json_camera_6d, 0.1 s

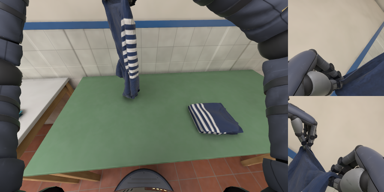R -41 -301 287, -14 -5 99, -13 -99 -7, 0, tips 17 40 125, 23 56 127, 3 54 126, -12 47 122, -27 49 109. L -155 -390 373, 51 20 84, -58 80 15, 0, tips 15 -45 125, 22 -52 126, 4 -53 127, -12 -47 122, -27 -49 109. Head 0 46. Camera 520, 0 -70 -72
{"right": {"position": [-0.041, -0.301, 0.287], "rotation": [-0.982, 0.139, -0.129, -0.131, -0.989, -0.071], "gripper": 0.000, "thumb": [0.017, 0.040, 0.125], "index": [0.023, 0.056, 0.127], "middle": [0.003, 0.054, 0.126], "ring": [-0.012, 0.047, 0.122], "little": [-0.027, 0.049, 0.109]}, "left": {"position": [-0.155, -0.390, 0.373], "rotation": [0.640, 0.563, -0.523, -0.578, 0.801, 0.155], "gripper": 0.000, "thumb": [0.015, -0.045, 0.125], "index": [0.022, -0.052, 0.126], "middle": [0.004, -0.053, 0.127], "ring": [-0.012, -0.047, 0.122], "little": [-0.027, -0.049, 0.109]}, "head": [-0.001, 0.800]}

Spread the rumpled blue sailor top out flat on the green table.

{"right": {"position": [-0.033, -0.329, 0.260], "rotation": [-0.984, 0.130, -0.126, -0.112, -0.984, -0.141], "gripper": 0.000, "thumb": [0.019, 0.075, 0.107], "index": [0.019, 0.034, 0.117], "middle": [0.005, 0.043, 0.120], "ring": [-0.012, 0.047, 0.122], "little": [-0.027, 0.049, 0.109]}, "left": {"position": [-0.152, -0.416, 0.344], "rotation": [0.661, 0.546, -0.515, -0.517, 0.828, 0.215], "gripper": 0.000, "thumb": [0.019, -0.078, 0.108], "index": [0.019, -0.032, 0.117], "middle": [0.005, -0.041, 0.120], "ring": [-0.012, -0.047, 0.122], "little": [-0.027, -0.048, 0.109]}, "head": [-0.001, 0.800]}
